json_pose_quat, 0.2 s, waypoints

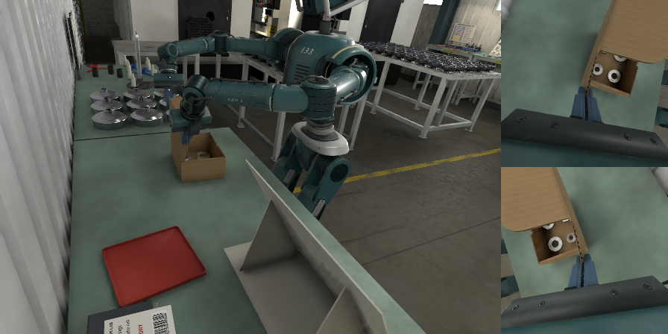R 562 -143 1034, 6 48 -87, 99 -13 -1, 2. L 558 165 1035, 7 -48 -88, -99 -15 1, 2. Base. Camera 710 1050 1454, -34 -80 -49, -93 34 9
{"right": {"position": [0.562, -0.143, 1.034], "rotation": [0.168, -0.729, -0.637, -0.187], "gripper": 0.002}, "left": {"position": [0.558, 0.165, 1.035], "rotation": [0.165, 0.736, -0.630, 0.186], "gripper": 0.002}, "base": [0.000, 0.000, 0.000]}

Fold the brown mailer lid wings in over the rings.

{"right": {"position": [0.543, -0.140, 1.034], "rotation": [0.135, -0.816, -0.520, -0.214], "gripper": 0.000}, "left": {"position": [0.540, 0.159, 1.035], "rotation": [0.131, 0.822, -0.511, 0.212], "gripper": 0.000}, "base": [0.000, 0.000, -0.001]}
